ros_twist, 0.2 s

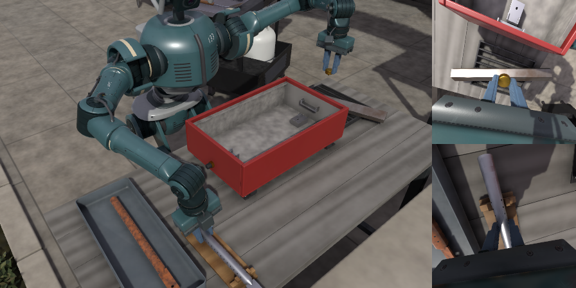R 579 -319 34, 0 17 -99, 0 99 17, 21. L 388 374 190, -1 0 -100, -99 -12 1, 24. Base. Camera 1074 -653 799, -62 47 -62, 62 79 -2

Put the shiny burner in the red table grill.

right_twist: {linear: {x: 0.000, y: 0.001, z: 0.111}, angular: {x: 0.00, y: 0.00, z: 0.05}}
right_gripper: {position: 0.000}
left_twist: {linear: {x: 0.000, y: 0.000, z: 0.000}, angular: {x: 0.00, y: 0.00, z: 0.00}}
left_gripper: {position: 0.000}
cmd_vel: {linear: {x: 0.000, y: 0.000}, angular: {z: 0.00}}
